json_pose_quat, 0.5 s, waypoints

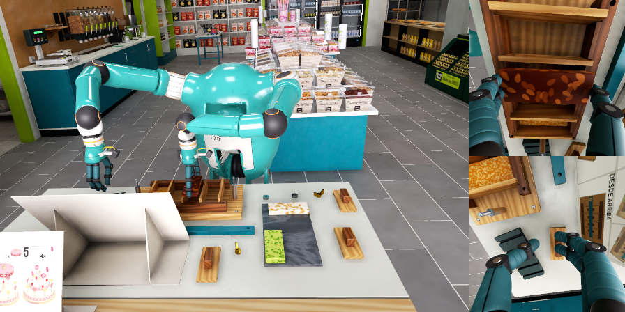R 520 -334 163, -1 -1 -100, 100 1 -1, 23, tips 0 -21 145, 12 20 147, -12 19 147. L 357 -84 93, 1 -1 -100, 99 17 0, 126, tips 0 76 145, 12 -75 146, -12 -74 146. Base. Camera 1425 349 696, -89 -22 -40, -22 97 -5
{"right": {"position": [0.520, -0.334, 0.163], "rotation": [0.003, -0.704, -0.711, 0.006], "gripper": 0.023, "thumb": [0.000, -0.021, 0.145], "index": [0.012, 0.020, 0.147], "middle": [-0.012, 0.019, 0.147]}, "left": {"position": [0.357, -0.084, 0.093], "rotation": [0.004, 0.645, 0.764, -0.001], "gripper": 0.126, "thumb": [0.000, 0.076, 0.145], "index": [0.012, -0.075, 0.146], "middle": [-0.012, -0.074, 0.146]}, "base": [0.000, 0.000, 0.000]}

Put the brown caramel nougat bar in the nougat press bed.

{"right": {"thumb": [0.000, -0.020, 0.146], "middle": [-0.012, 0.020, 0.147]}, "left": {"position": [0.353, -0.078, 0.086], "rotation": [0.001, 0.648, 0.762, 0.003], "gripper": 0.118, "thumb": [0.000, 0.034, 0.151], "index": [0.012, -0.042, 0.153], "middle": [-0.012, -0.042, 0.153]}}
